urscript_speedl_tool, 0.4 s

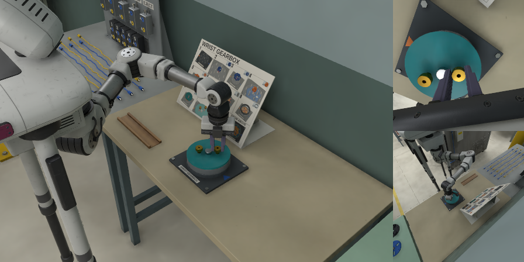R 61 911 1072, 0 100 0, 99 0 -11, 24. Base. Camera 998, -1 62 79, 100 2 0

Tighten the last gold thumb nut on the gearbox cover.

speedl(in_tool([0.001, -0.001, 0.000, -0.01, 0.00, 2.09]), a=5)
rq_move(254)
set_base([0.000, 0.000, -0.002])
